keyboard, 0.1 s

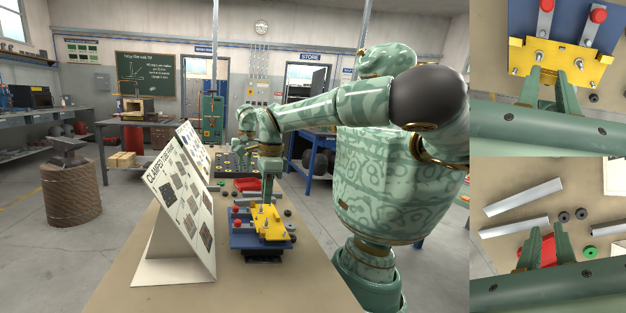R 52 279 823, 0 100 -1, -100 0 -7, 18. L 101 264 543, 1 100 -2, -3 2 100, 21. Base. Camera 1264, 1 27 96, 100 -5 0

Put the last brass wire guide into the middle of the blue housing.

R> a2 w6 L> a4 f13 w5 x21
